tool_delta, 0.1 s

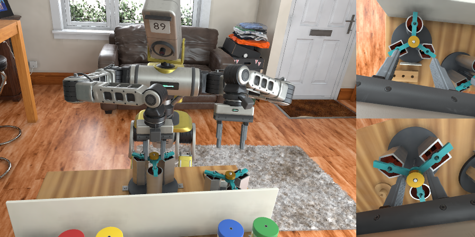R -46 537 781, 1 100 0, 99 -1 14, 42. L 186 457 741, -1 94 -34, -100 -1 1, 60. Base. Camera 675, 3 45 89, 100 -6 0

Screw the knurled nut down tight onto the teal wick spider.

R500500500500500500460 L500500500
